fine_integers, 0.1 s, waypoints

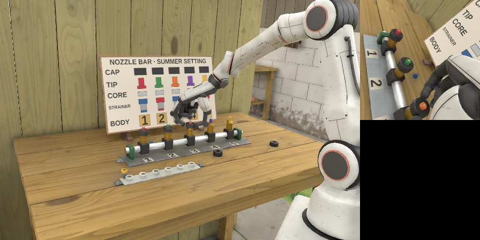R 620 -208 90, 3 -1 -100, 94 33 2, 21, tips 24 37 155, 24 96 156, 9 62 105, -14 57 94, -31 55 85. Base. Camera 77 825 467, 48 -83 -29, -86 -51 5
62037,-20828,9018,18004,25438,131,2110,2400,3654,15460,2417,9629,15635,904,6160,10522,-1371,5698,9355,-3051,5499,8483,0,0,0

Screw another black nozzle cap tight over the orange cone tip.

62109,-20810,8935,8303,30212,453,2109,2330,3675,15457,2414,9603,15621,905,6162,10487,-1374,5702,9358,-3029,5498,8496,-47,-49,1
